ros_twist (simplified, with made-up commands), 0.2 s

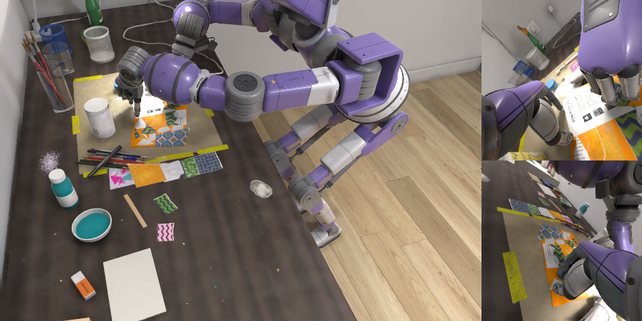R 503 -140 16, 0 1 -100, 86 52 1, 15, tips 16 31 124, 21 61 125, 4 62 125, -12 57 122. L 638 -162 25, 14 1 -99, 1 100 1, 32, tips 15 -14 124, 15 -79 125, 7 -43 73, -10 -40 66. Camera 788 844 770, -32 -63 -71, -89 45 0

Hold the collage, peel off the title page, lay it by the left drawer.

right_twist: {linear: {x: -0.005, y: 0.009, z: 0.000}, angular: {x: 0.00, y: 0.02, z: 0.22}}
right_gripper: {position: 0.014}
right_thumb: {thumb_x: 0.000, thumb_y: 0.000, thumb_z: 0.000}
right_index: {index_x: 0.000, index_y: 0.000, index_z: 0.000}
right_middle: {middle_x: 0.000, middle_y: 0.000, middle_z: 0.000}
right_ring: {ring_x: 0.000, ring_y: 0.000, ring_z: 0.000}
left_twist: {linear: {x: -0.007, y: 0.005, z: 0.009}, angular: {x: 0.00, y: 0.00, z: -0.02}}
left_gripper: {position: 0.034}
left_thumb: {thumb_x: 0.000, thumb_y: 0.000, thumb_z: 0.000}
left_index: {index_x: 0.000, index_y: 0.000, index_z: 0.000}
left_middle: {middle_x: 0.000, middle_y: -0.005, middle_z: 0.007}
left_ring: {ring_x: 0.000, ring_y: 0.000, ring_z: 0.000}
